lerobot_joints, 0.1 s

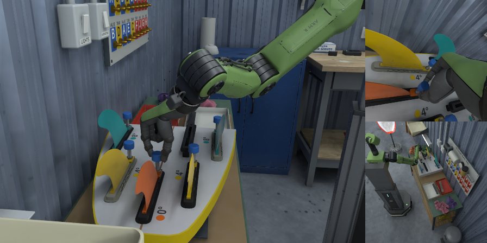R joints 22 41 83 -109 87, 458 -541 158, 0 -1 -100, -25 -97 1, 11, tips 15 29 125, 16 65 126, 7 45 70, -10 42 62. Torso joints 778. Base. Camera 1021 -230 485, -85 -38 -36, -41 91 1
{"j1.pos": 22.2, "j2.pos": 40.8, "j3.pos": 82.6, "j4.pos": -108.9, "j5.pos": 87.3, "grip.pos": 11, "thumb_x.pos": 14.5, "thumb_y.pos": 29.0, "thumb_z.pos": 125.0, "index_x.pos": 15.8, "index_y.pos": 64.5, "index_z.pos": 126.0, "middle_x.pos": 6.6, "middle_y.pos": 44.6, "middle_z.pos": 70.0, "ring_x.pos": -10.0, "ring_y.pos": 42.4, "ring_z.pos": 61.6, "t1.pos": 778.0, "forward.pos": 0.0, "left.pos": 0.0, "turn_left.pos": 0.0}

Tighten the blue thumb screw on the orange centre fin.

{"j1.pos": 22.3, "j2.pos": 40.8, "j3.pos": 82.5, "j4.pos": -108.9, "j5.pos": 87.3, "grip.pos": 16, "thumb_x.pos": 16.9, "thumb_y.pos": 25.4, "thumb_z.pos": 125.0, "index_x.pos": 14.8, "index_y.pos": 68.7, "index_z.pos": 126.0, "middle_x.pos": 6.6, "middle_y.pos": 44.5, "middle_z.pos": 69.6, "ring_x.pos": -10.0, "ring_y.pos": 42.3, "ring_z.pos": 61.2, "t1.pos": 778.0, "forward.pos": 0.0, "left.pos": 0.0, "turn_left.pos": 0.0}
